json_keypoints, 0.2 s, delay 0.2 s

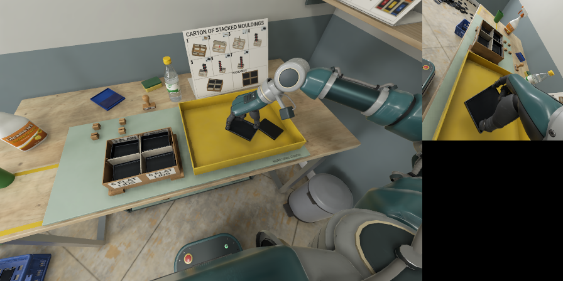R 447 -220 139, 4 -7 -100, 34 94 -5, 56, tips 14 -3 124, 19 92 126, 6 43 75, -10 40 66, -21 39 60. Base. Camera 121 -23 580, 55 -14 -83, -26 -97 0
{"arm": {"points": [441.4, -210.8, 258.8, 433.9, -255.2, 141.3, 459.5, -184.0, 137.2], "thumb": [14.4, -2.9, 124.4], "index": [18.9, 92.4, 126.2], "middle": [6.2, 43.4, 74.6], "ring": [-9.9, 40.2, 66.4], "little": [-21.0, 38.9, 59.5]}, "base": [0.0, 0.0, 0.000]}

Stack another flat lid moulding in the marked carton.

{"arm": {"points": [439.4, -107.1, 259.3, 441.9, -158.0, 141.7, 445.4, -67.6, 137.5], "thumb": [14.2, -12.6, 122.1], "index": [19.1, 101.7, 124.3], "middle": [6.5, 43.4, 74.6], "ring": [-9.9, 40.2, 66.8], "little": [-20.8, 38.9, 59.4]}}
